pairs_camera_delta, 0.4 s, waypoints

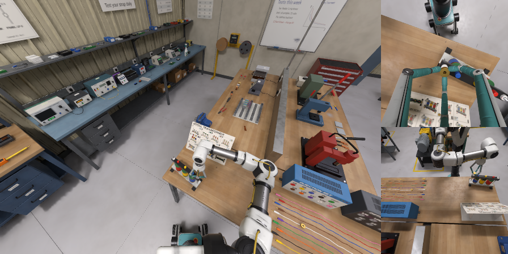R 56 362 950, 0 68 73, -76 -48 44, 22, tips 0 -17 199, 15 8 199, -15 9 199. Base. Camera 1136, 0 -68 -73

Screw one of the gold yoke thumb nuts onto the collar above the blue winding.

position x=+0 y=+4 z=+4 grip=-15 thumb thumb_x=+0 thumb_y=+9 thumb_z=-3 index index_x=-15 index_y=-8 index_z=-6 middle middle_x=+14 middle_y=-6 middle_z=-5 | base forward=+0 left=+0 turn_left=+0.0
